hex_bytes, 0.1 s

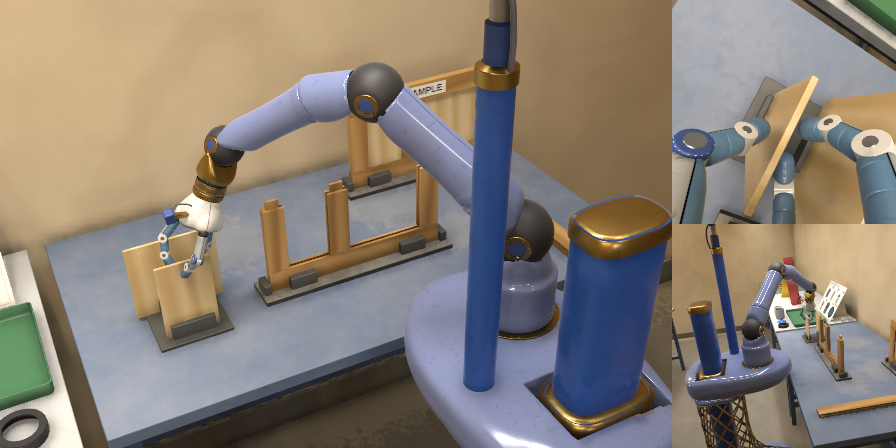R -337 946 1322, -40 89 -21, -42 3 91, 27, tips 0 -21 146, 19 11 146, -18 11 147. Base. Camera 1106, -3 55 84, 100 5 0

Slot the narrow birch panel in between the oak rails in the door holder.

7F97F6810800800800DA08007D181784F83A8247B882B824800800800
